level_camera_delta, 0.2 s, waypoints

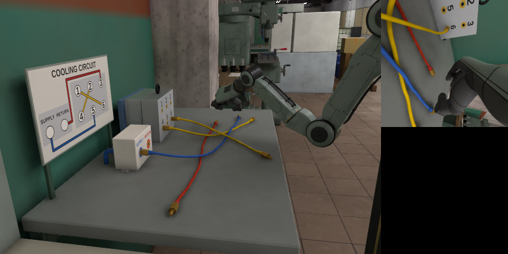R 167 362 1407, 22 73 64, -94 -1 33, 26, tips 22 25 129, 22 88 130, 8 52 89, -13 48 79. Base. Camera 1277, -1 30 95, 100 3 0

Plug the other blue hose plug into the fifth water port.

R525502536509486497501t500500500i500500500m500500499r500500500 B500500500
